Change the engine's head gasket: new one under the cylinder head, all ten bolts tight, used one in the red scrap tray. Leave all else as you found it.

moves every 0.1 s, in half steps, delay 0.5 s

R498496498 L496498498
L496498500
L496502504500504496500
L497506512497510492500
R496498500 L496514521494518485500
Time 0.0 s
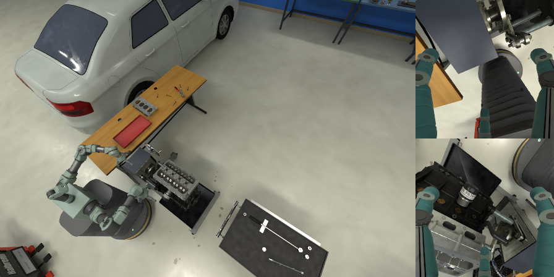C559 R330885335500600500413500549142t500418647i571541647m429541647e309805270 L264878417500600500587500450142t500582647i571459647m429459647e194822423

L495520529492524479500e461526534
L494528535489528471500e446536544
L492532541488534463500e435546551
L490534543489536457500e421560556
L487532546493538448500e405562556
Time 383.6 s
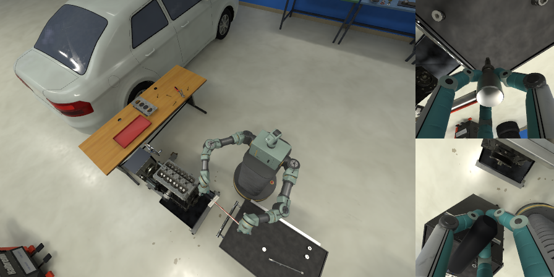C559 R455875336486597479563525573004t500490647i509505646m491505647e474815419 L530869267493599484574494433015t500524645i512495646m491497645e597836298

hold
B500502500
Rm501495499 B499503501
B499504501
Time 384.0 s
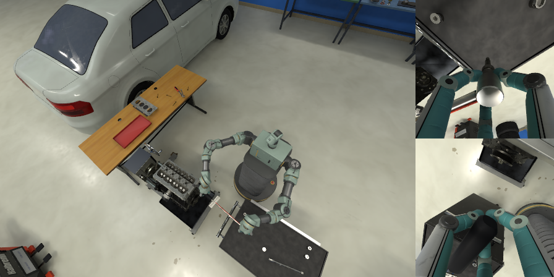C559 R456875335486597479563525573004t500490647i509505646m491505647e475815418 L532869267493598484574494433015t500524645i512495646m491497645e599836297

B499505501
Rm501495499 B499506501
B499507501
Rt500502499 B499508501
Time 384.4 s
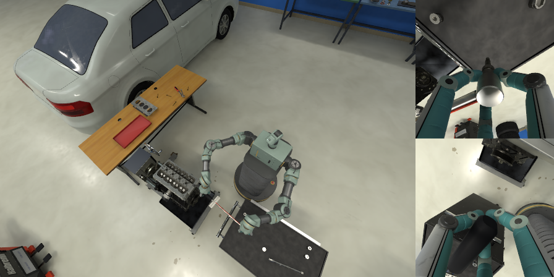C559 R456875335486597479563525573004t500490646i509505646m492505646e476815418 L532869266493598484574494433015t500524645i512495646m491497645e599836297

Rm501495499 B499509501
B499509502
B499510502
B498511502
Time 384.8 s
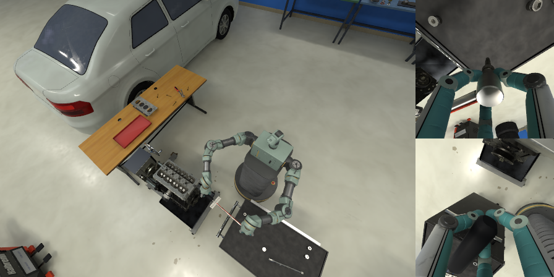C559 R458875333486597479563525573004t500490646i509505646m491505646e477815417 L534869265493598484574494433015t500524645i512495646m491497645e601836296

Rt500503499 B498511502
B498511502
Rm501495498 B499512502
Rt500503499 B498512502
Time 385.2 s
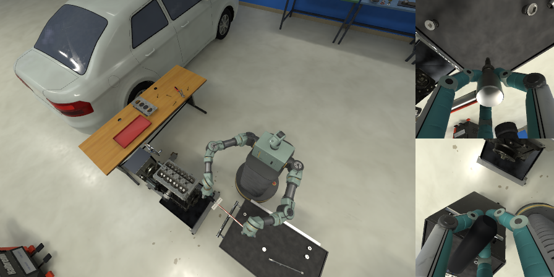C559 R461875331486597479563525574004t500490646i509505646m491505647e480815414 L537869263494598484575494434015t500524645i512495646m491497645e604836294

B498512502
B498511502
B499511502
B499511502
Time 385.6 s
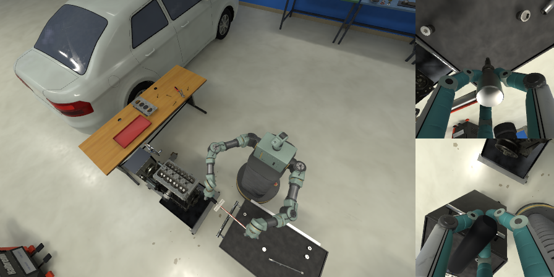C559 R466875328486597479562525574005t500490646i509505646m491505647e484815411 L542869260494598484575494434015t500524645i512495646m491497645e609836291

B499511502
Rt500504499 B498510502
B498509502
B499509502
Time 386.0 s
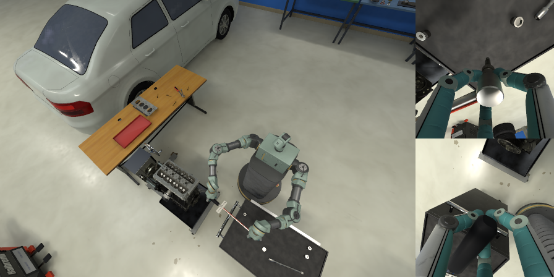C559 R470876324487597479562525574004t500490647i509505646m491505646e488815408 L547869257494599484575494435015t500524645i512495646m491497645e614836289

B499508501
Rm501495499 B499507501
Rt500503498 B499506501
B500505501
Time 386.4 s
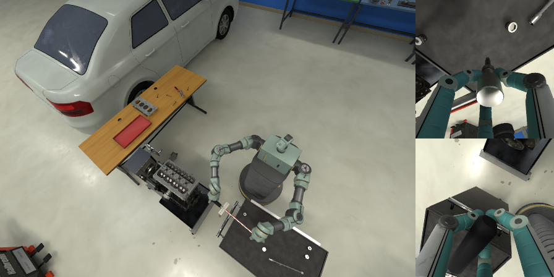C559 R475876321487597479562525575004t500490647i509505646m491505646e492815404 L552869254494599484576494435015t500524645i512495646m491497645e619836286

B499504501
hold
B500502500
hold
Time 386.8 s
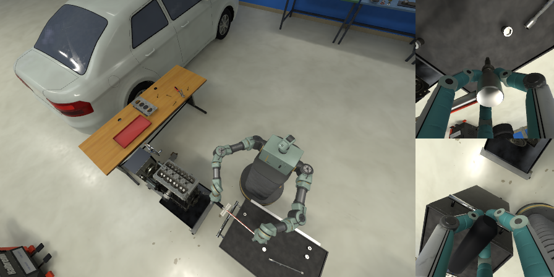C559 R477875319487597478561525575004t500490647i509505646m491505647e494815403 L555869253494599484576494435015t500524645i512495646m491497645e621836285

hold
B499501501
B499503501
B499504501
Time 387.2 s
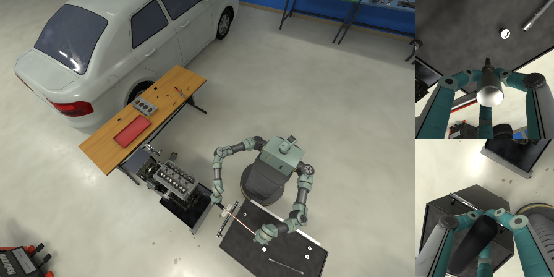C559 R479876318487597478561525575004t500490647i509505646m491505647e496815402 L557869252494599484576494435015t500524645i512495646m491497645e623836284

B500505500
B499506501
B499507501
B499508502
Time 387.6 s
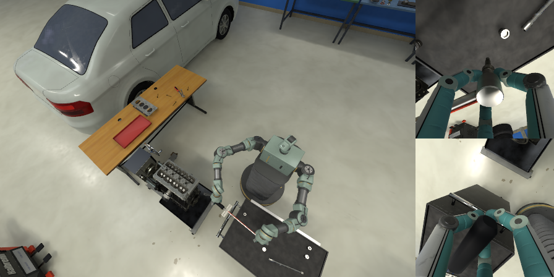C559 R479876318487597478561525575004t500490647i509505646m491505647e496815401 L557869251494599484576494435015t500524645i512495646m491497645e623836284

Rm502494498 B499509502
B498510502
B498510501
B499510502
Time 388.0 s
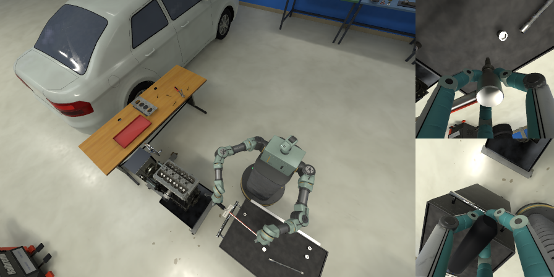C559 R481875317487597478561525575004t500490647i509505646m491505647e498815400 L559869251494598484576494436015t500524645i512495646m491497645e625836283

B499511502
B498511502
B498512502
B498512502
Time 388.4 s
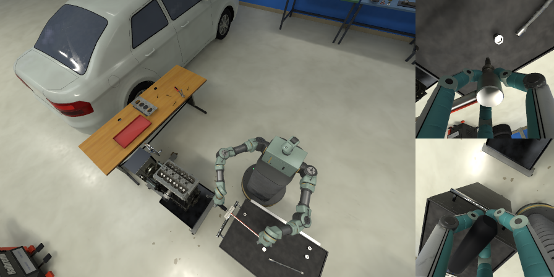C559 R485876314487597478561525576004t500490647i509505646m491505647e501815398 L563869248494599484577494436015t500524645i512495646m491497645e629836281

B499512502
B498511502
B499511502
B498511502
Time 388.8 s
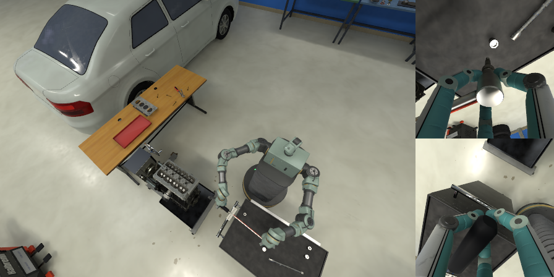C559 R489876311487597478560525576004t500490647i509505646m491505647e506815394 L568869246494599484577494436015t500524645i512495646m491497645e634836278

B499510502
B498510502
B499509502
B499509501
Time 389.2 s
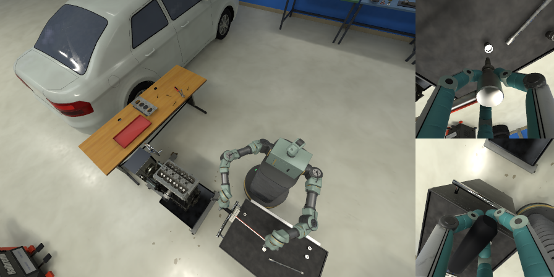C559 R494875308487597478560525576004t500490647i509505646m491505647e509815392 L572869243494598484577494437015t500524645i512495646m491497645e638836277

B499507501
B499507501
B499506501
Rt500503498 B499505501
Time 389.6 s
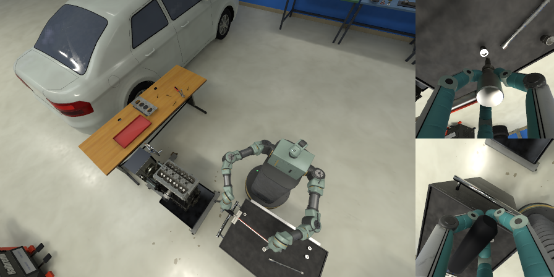C559 R498875305487597478559525576004t500490647i509505646m491505647e512815389 L577869241494599484578494437015t500524645i512495646m491497645e642836275

B499503501
B500502501
Rm501495498
hold
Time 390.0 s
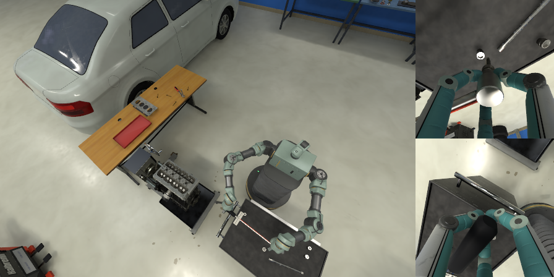C559 R501875303487597478559525577004t500490647i509505646m491505647e515815387 L580869239494599484578494438015t500524645i512495646m491497645e645836273

B500501500
B499503500
B499505501
B499506501
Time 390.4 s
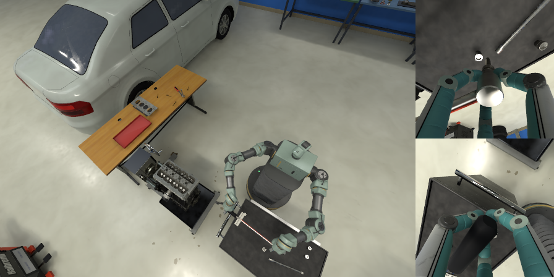C559 R502875302487597478559525577004t500490646i509505646m491505647e517815386 L582869238494598484578494438015t500524645i512495646m491497645e647836272

Rt500503499 B499508501
B499509501
B499510502
B498511502
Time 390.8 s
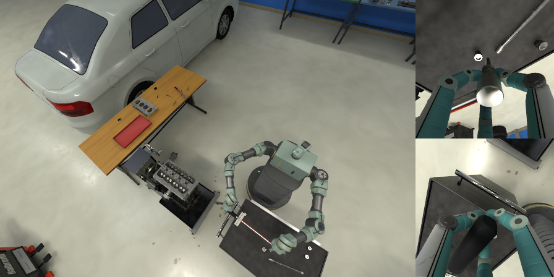C559 R503876302488597478559525577004t500490646i509505646m492505646e517815386 L582869238495599484578494438015t500524645i512495646m491497645e648836272

Rm500496499 B498513502
B498514502
B498515503
B497516503
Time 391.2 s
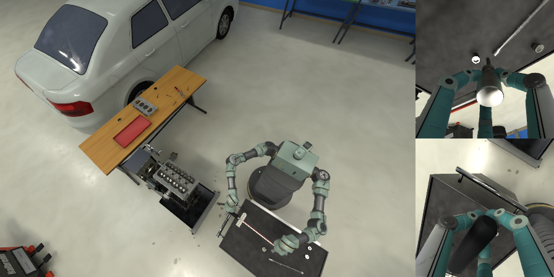C559 R505875300488597478559525577004t500490646i509505646m491505646e520815384 L585869236494598484578494438015t500524645i512495646m491497645e650836271

Rm500495499 B498516503
Rm501495500 B498517503
Rt500503499 B498518503
B497519503
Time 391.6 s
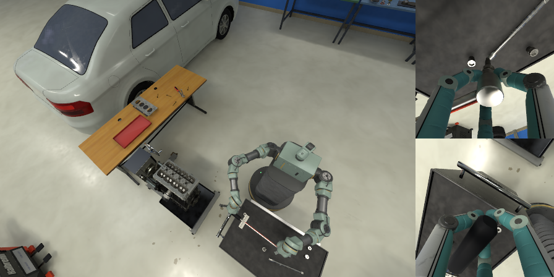C559 R510875297488597478558525577004t500490646i509505646m491505646e524815381 L590869234495598484579494438015t500524645i512495646m491497645e655836268

B497518504
B497518504
Rm501495498 B497519503
B497519503
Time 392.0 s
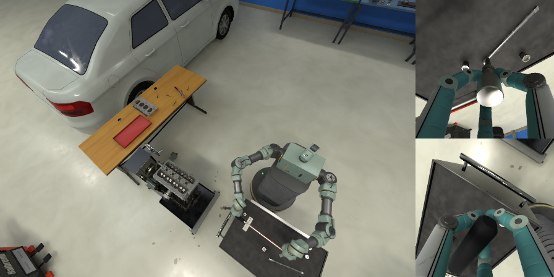C559 R517875292488597478558525578004t500490646i509505646m491505647e530815377 L598869230495598484579494439015t500524645i512495646m491497645e662836265

Rm502495497 B497519503
B498518504
B498518503
B498517503
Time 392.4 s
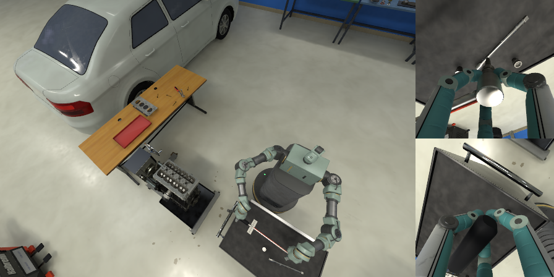C559 R525875287488597478557525578005t500490647i509505646m490505648e536815372 L606869226495599484580494440015t500524645i512495646m491497645e670836262

B497517503
B497516503
Rm501496499 B498515503
B498514502
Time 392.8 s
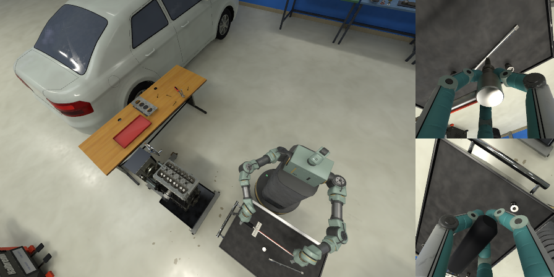C559 R532875283488597478556525579004t500490647i509505646m491505646e543815367 L614869222495598483580494441015t500524645i512495646m491497645e678836258

B498513502
B498512502
B499510502
B499509502
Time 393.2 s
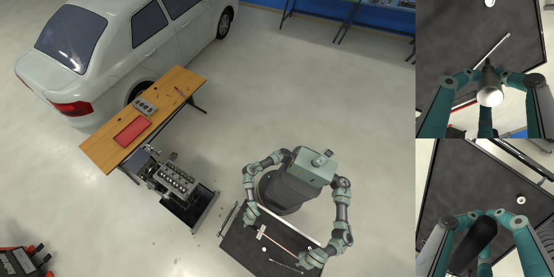C559 R540876278488597478555525579004t500490647i509505646m491505646e551815362 L622869218495599484581494441015t500524645i512495646m491497645e686836255

B499508501
Rm500495499 B499507501
B499505501
hold
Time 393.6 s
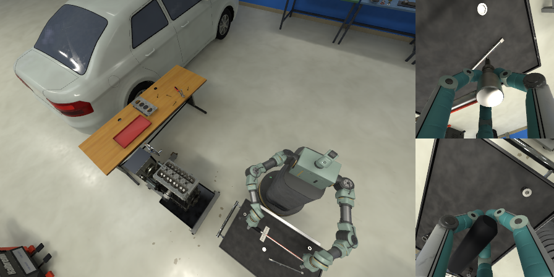C559 R544875275488597477555525580004t500490647i509505646m491505646e554815360 L627869215495599483581494442015t500524645i512495646m491497645e690836253

B500501500
hold
hold
Rt500503498
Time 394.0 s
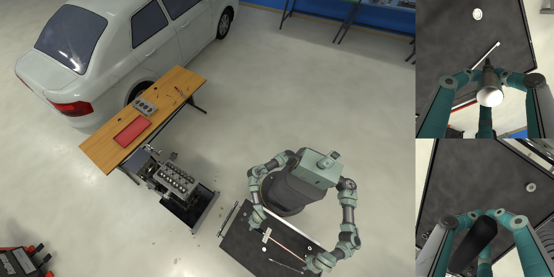C559 R548875273489597477555525580004t500490647i509505646m491505646e557815358 L631869214495599483581494442015t500524645i512495646m491497645e694836251

hold
Lt499464476i473523475m530522471
Rm501495500
hold
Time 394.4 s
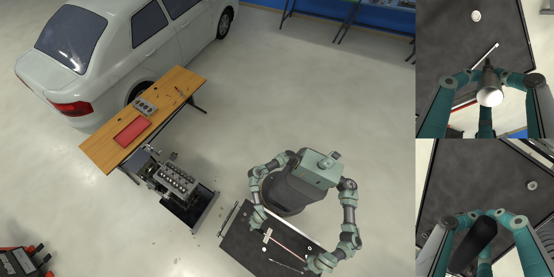C559 R548875273489597477555525580004t500490647i509505646m491505646e558815358 L631869213495599483581494442015t500524645i512495646m491497645e695836251

hold
R503500506500500500500t500503499 L503494508500500498500
R506520517502502500500m502495498 L502492524497500490500
R508544533506502497500 L500488542496500482500
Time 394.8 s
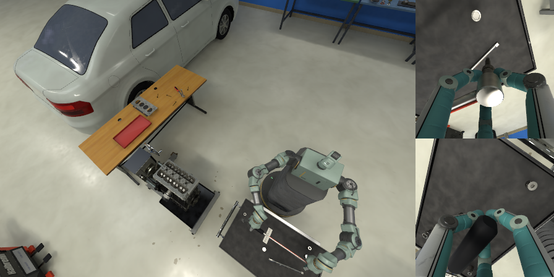C559 R548875273489597477555525580004t500490646i509505646m491505646e558815358 L631869213495599483581494442015t500524645i511495646m491497645e695836251

R513560545508504495500 L498484559496500476500
R515562549510504495500m501495497 L497482565495500474500
R519562548510504495500m500495498 L495484565495498474500e466452522
R523560546510504495500t500505498 L497484565495498474500e464446526
R527558543508504495500 L496484563495498474500e461446530
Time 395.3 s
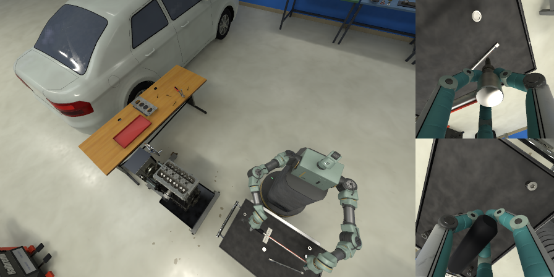C559 R548877273489597478554525580005t500490646i509505646m491505648e558816358 L631869214496599483582493442015t500524645i511495646m491497645e694836251

R531556543510502495500 L497484565495500474500e457446535
R533554543510502497500i497498499m497495500 L497484565495500474500e454444539
R535552543510502495500i495498498m497496500 L497484565495498474500e452444543
R539550542510502495500i493497497 L497484565498498476500e448450546
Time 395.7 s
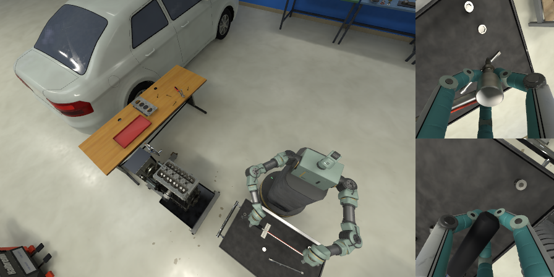C559 R550890282491598484557518580004t500489647i510506647m493505646e554821363 L631867225513597480580478444015t500524645i511495646m491497645e690826254

R538548538510500495500i492496496 L496488561498498476500e447458548
R531542525508500497500i490495496m499498500 L497504545e459478534
R521540512i489494495m499500500 L497522526e472502517
R512532501t500503499i487492495m500502501 L499534512500500498500
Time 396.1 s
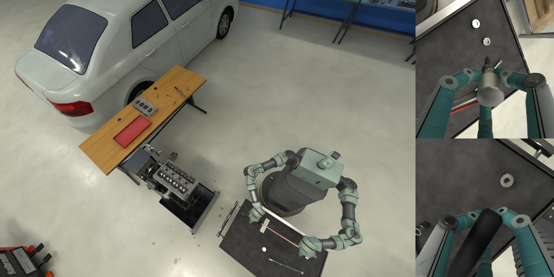C559 R554899289493599488558513580006t500490646i513507648m493504646e552824365 L631866233525594477576466445015t500524645i511496646m491497645e686819258

R508528499i491491495m501503501 L502532504
R504520500i493491495 L502524502
R504512500i494491495 L502516504
Ri495491496
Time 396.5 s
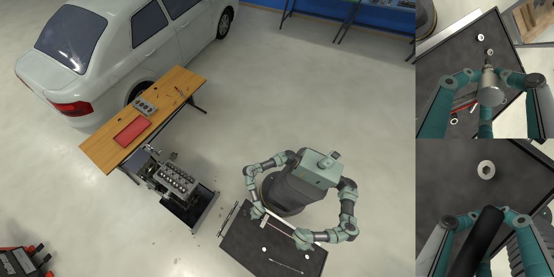C559 R559910296496600494559507580009t500491646i515509649m490502646e551828367 L631864242538589476572455447015t500524645i511496646m491497645e680810265

Rt500505497i496491496
Ri496490497
Rt500506497i497490497
Ri497490497
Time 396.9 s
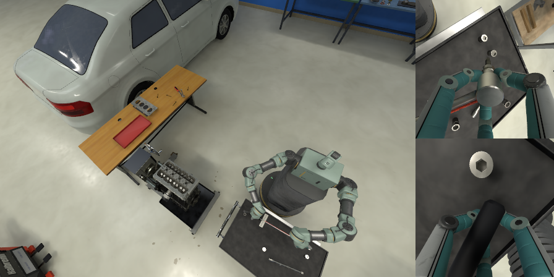C559 R560916296497600495559506580006t500489647i507509647m491504647e551832365 L631870243539589476572454447015t500524645i511495646m491497645e679812264

Rt500502497i501492497m497503500
Rt500492498i511497498m489507500
Rt500482497i521502498m482510500
Rt500477498i526508499m482510500
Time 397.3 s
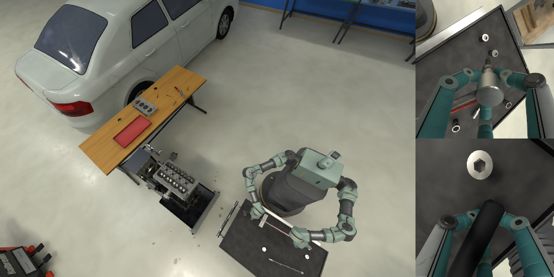C559 R560917296497600495559506580005t500488647i507507646m491505647e551833365 L631872244539589476572454448015t500524645i511495646m491497645e679813264

Rt500481498i523509499
Rt500488498i517507499
Rt500499502i503506502
Rt500504503i495504503 Lt499465477i474524475m530523470
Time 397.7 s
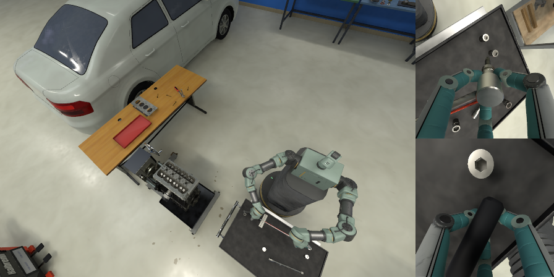C559 R560917296497600494559506580015t500483646i512505645m485509647e551833365 L631872244539589476572454447015t500523645i511495646m491496645e679813264

hold
Rt500503501i495500501 L504494502500500498500
hold
Rt500501500 L504494502498500496500
